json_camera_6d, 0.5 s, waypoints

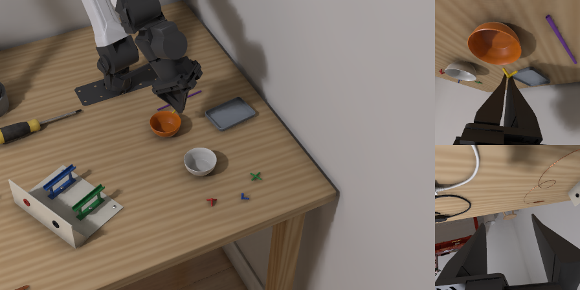R -687 147 1285, 59 75 30, 62 -66 43, 75. L -85 -82 1605, 50 72 49, 37 -68 63, 5. Camera 1167, 2 -69 -73
{"right": {"position": [-0.687, 0.147, 1.285], "rotation": [-0.523, 0.073, 0.849, 0.615, -0.658, 0.435], "gripper": 0.075}, "left": {"position": [-0.085, -0.082, 1.605], "rotation": [-0.787, 0.134, 0.602, 0.366, -0.684, 0.631], "gripper": 0.005}}

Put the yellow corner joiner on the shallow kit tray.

{"right": {"position": [-0.687, 0.147, 1.285], "rotation": [-0.523, 0.073, 0.849, 0.615, -0.658, 0.435], "gripper": 0.075}, "left": {"position": [-0.001, -0.094, 1.626], "rotation": [-0.769, 0.177, 0.614, 0.367, -0.664, 0.651], "gripper": 0.004}}
